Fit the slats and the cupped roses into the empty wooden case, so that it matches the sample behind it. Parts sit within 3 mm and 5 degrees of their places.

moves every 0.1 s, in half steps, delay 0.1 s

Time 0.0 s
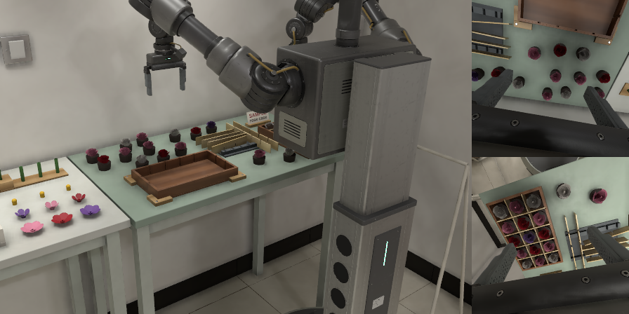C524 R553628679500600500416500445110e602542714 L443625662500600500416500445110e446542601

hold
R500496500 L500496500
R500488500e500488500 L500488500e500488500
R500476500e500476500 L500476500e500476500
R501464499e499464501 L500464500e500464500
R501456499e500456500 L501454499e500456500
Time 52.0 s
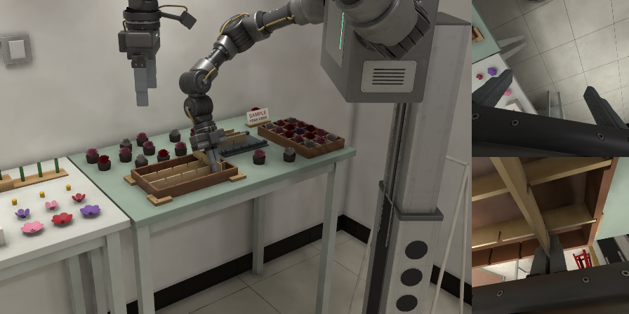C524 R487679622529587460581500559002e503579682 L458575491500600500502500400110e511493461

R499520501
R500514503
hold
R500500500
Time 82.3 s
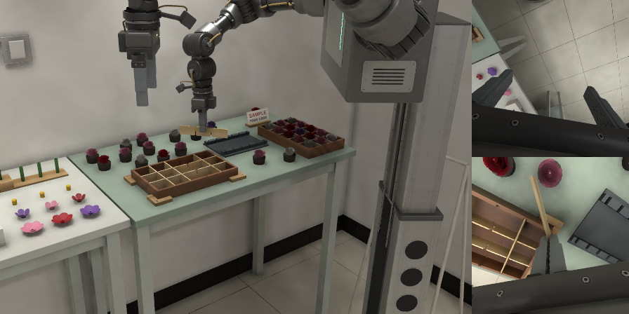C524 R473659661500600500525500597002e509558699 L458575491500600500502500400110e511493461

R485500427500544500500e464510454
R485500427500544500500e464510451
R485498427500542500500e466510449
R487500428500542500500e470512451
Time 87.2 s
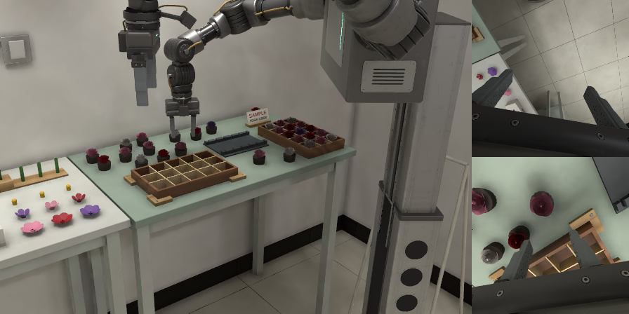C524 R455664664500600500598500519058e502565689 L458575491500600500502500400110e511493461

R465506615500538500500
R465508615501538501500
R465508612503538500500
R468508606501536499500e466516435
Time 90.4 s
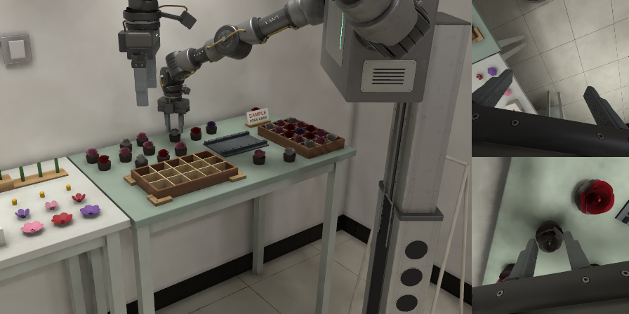C524 R443677705500600500596500472040e499584670 L458575491500600500502500400110e511493461

hold
hold
hold
hold
R499470504e487464513
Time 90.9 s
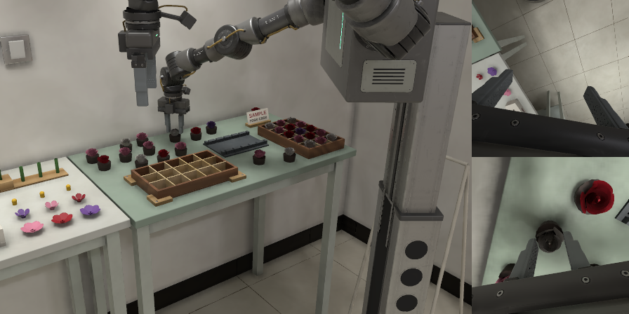C524 R443677705500600500596500472040e499584670 L458575491500600500502500400110e511493461

R499440504e480422534
R506416494
R517412477
R532424450500496497500
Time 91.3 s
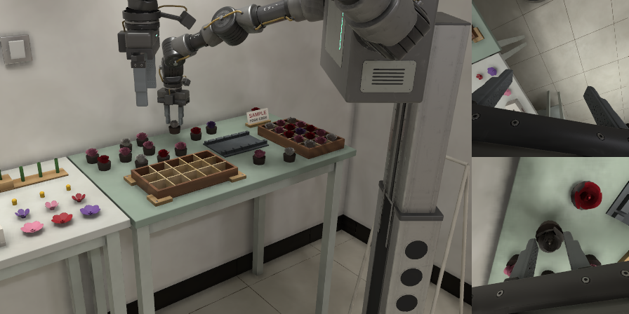C524 R444666705499600500596500471040e496572676 L457576491500600500502500400110e511493461

R545450426501494499500
R553478409500492500500
R556492403500492500500
R556502401499492499500
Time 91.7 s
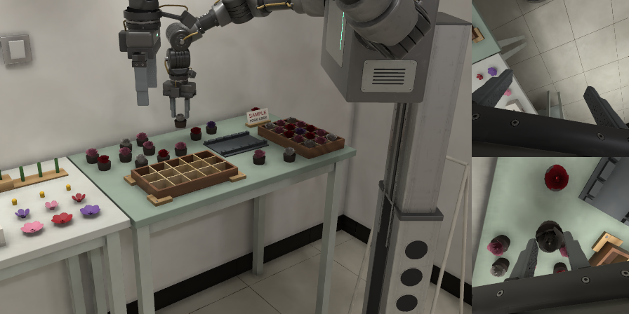C524 R452657691499600501597501475040e504557694 L458575491500600500502500400110e511493461

R556504401499494499500
R559506403499494499500
R559504403499494499500
R559504403499494499500
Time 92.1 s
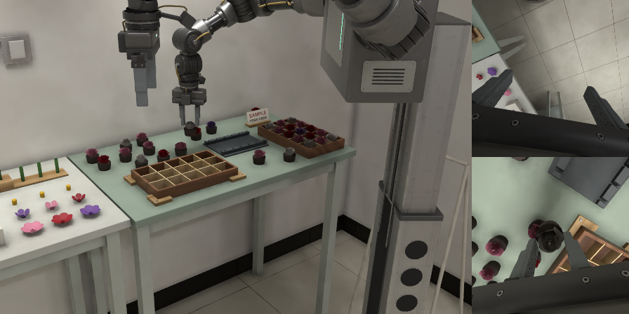C524 R462658671500600501598500480040e507557698 L458575491500600500502500400110e511493461

R554504405499494499500
R549504416500494500500
R541504430500494500500
R527502459
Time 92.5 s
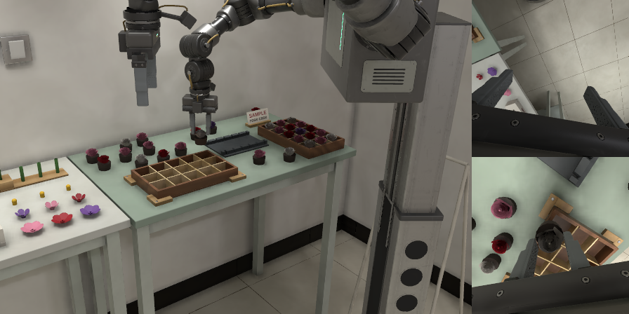C524 R471659655500600500599500483040e506559695 L458575491500600500502500400110e511493461

hold
R501500499
hold
hold
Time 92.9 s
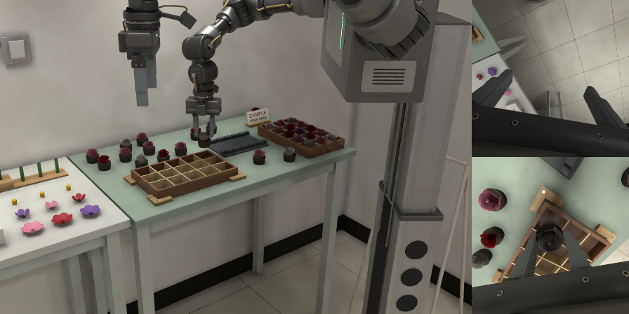C524 R475659650500600500599500485040e505561694 L458575491500600500502500400110e511493461

hold
R501522499
R503546497
R504564499
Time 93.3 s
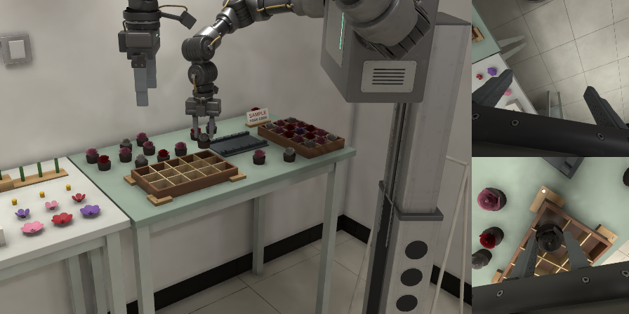C524 R475661650500600500599500485040e505561694 L458575491500600500502500400110e511493461

R500564500
R500556500
R500542500
R501524499
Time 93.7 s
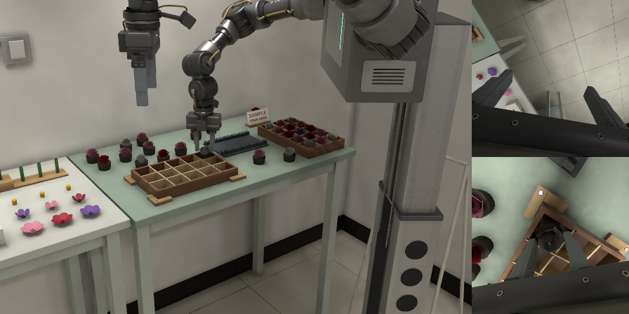C524 R475673650500600500599500485040e505569691 L458575491500600500502500400110e511493461

R500510500500500500508
R501504499
hold
hold
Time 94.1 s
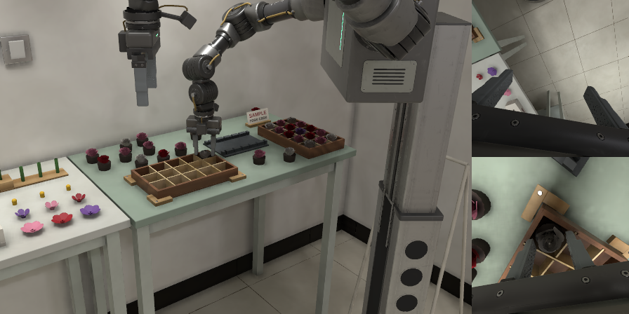C524 R475675650500600500599500485048e505571690 L458575491500600500502500400110e511493461

hold
hold
R500498500
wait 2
R500498503
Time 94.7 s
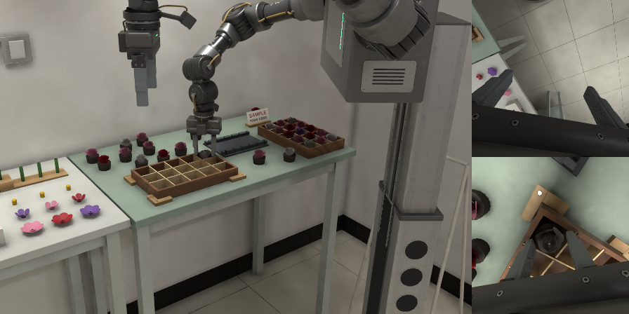C524 R475675650500600500599500485048e505571690 L458575491500600500502500400110e511493461

hold
hold
hold
R499468499
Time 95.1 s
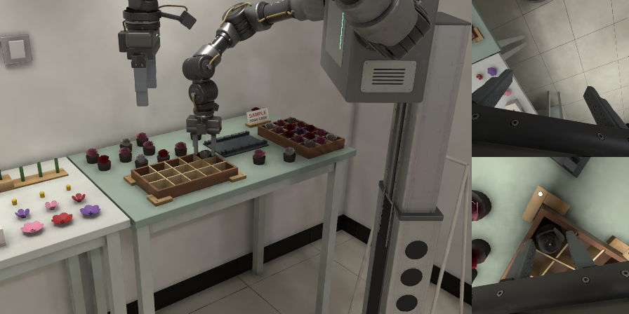C524 R475675650500600500599500485048e505571690 L458575491500600500502500400110e511493461

R494440500500500500510e496458513
R466426503
R439440508
R410470509
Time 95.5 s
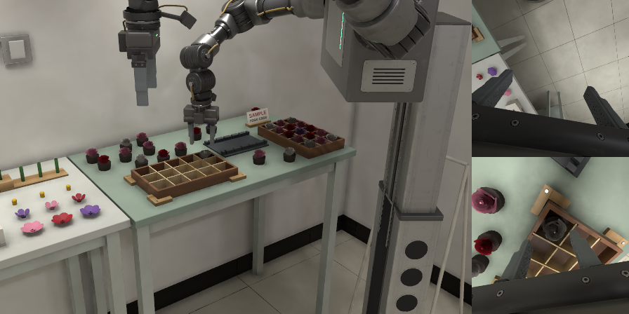C524 R471665651500600500599500485058e504565691 L458575491500600500502500400110e511493461

R395498512
R390516512
R393518512
R408516511
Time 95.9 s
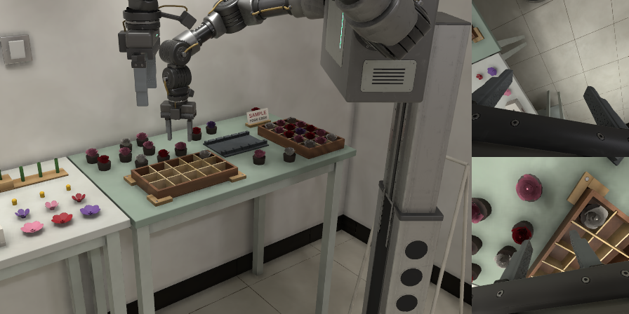C524 R451664653501600500599499485058e497563682 L458575491500600500502500400110e511493461

R429512509
R459506505
R483502503500500503500
hold
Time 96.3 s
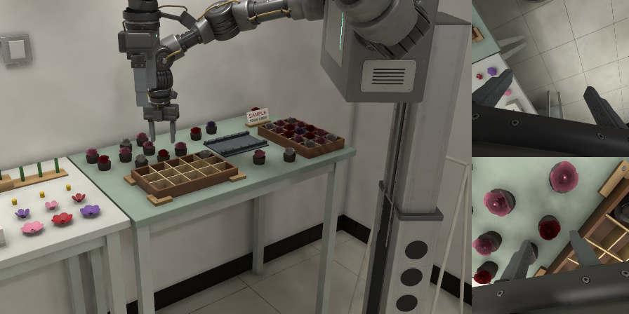C524 R439666654501600500599499485058e491566667 L458575491500600500502500400110e511493461

hold
hold
hold
hold
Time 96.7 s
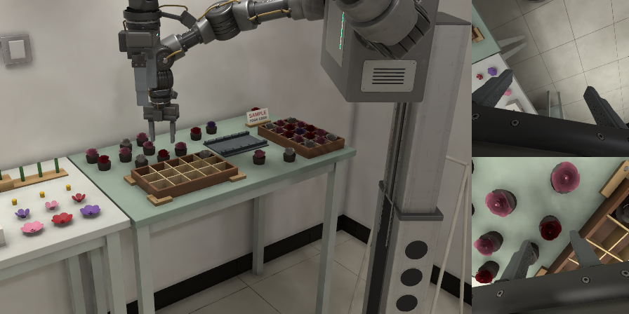C524 R439666655500600500599500485058e491566668 L458575491500600500502500400110e511493461

R500502497
hold
R500502500
hold
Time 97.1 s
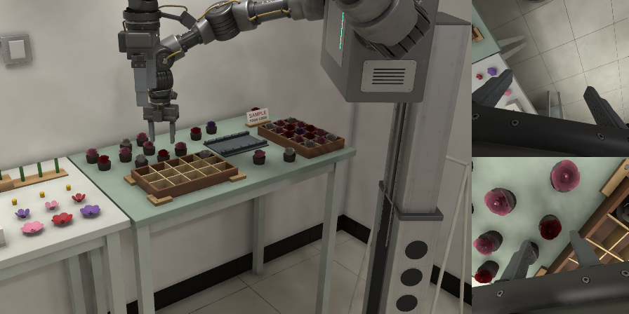C524 R439666654500600500599500485058e491566667 L458575491500600500502500400110e511493461

hold
hold
R500522500500500500497
R499544501
R501556501
